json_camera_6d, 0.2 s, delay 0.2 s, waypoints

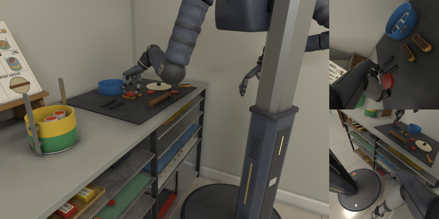R 456 -89 1186, 15 99 3, -97 14 19, 96, tips 15 -12 123, 21 106 124, 4 106 125, -13 107 122, -28 104 102. L -168 -88 1155, -11 99 6, 95 12 -29, 25, tips 15 -19 124, 15 -75 125, 7 -43 65, -10 -41 57, -21 -40 52. Base. Camera 1253, 0 -92 -39
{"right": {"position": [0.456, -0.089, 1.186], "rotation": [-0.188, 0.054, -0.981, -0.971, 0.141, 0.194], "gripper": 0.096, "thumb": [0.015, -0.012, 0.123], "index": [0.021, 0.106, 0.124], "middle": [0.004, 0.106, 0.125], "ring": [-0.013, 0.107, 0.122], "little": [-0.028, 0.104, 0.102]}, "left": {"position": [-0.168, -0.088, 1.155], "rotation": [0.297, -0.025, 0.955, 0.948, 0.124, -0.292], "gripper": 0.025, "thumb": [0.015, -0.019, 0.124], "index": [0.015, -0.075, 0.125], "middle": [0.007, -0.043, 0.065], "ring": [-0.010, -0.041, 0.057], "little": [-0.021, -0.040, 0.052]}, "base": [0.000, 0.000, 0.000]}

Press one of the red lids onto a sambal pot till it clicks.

{"right": {"position": [0.456, -0.089, 1.186], "rotation": [-0.191, 0.042, -0.981, -0.971, 0.137, 0.195], "gripper": 0.096, "thumb": [0.015, -0.012, 0.123], "index": [0.021, 0.106, 0.124], "middle": [0.004, 0.106, 0.125], "ring": [-0.013, 0.107, 0.122], "little": [-0.028, 0.104, 0.102]}, "left": {"position": [-0.168, -0.094, 1.153], "rotation": [0.295, -0.029, 0.955, 0.949, 0.129, -0.289], "gripper": 0.011, "thumb": [0.015, -0.030, 0.122], "index": [0.016, -0.064, 0.123], "middle": [0.007, -0.044, 0.063], "ring": [-0.011, -0.042, 0.056], "little": [-0.021, -0.041, 0.051]}, "base": [0.000, 0.000, 0.000]}
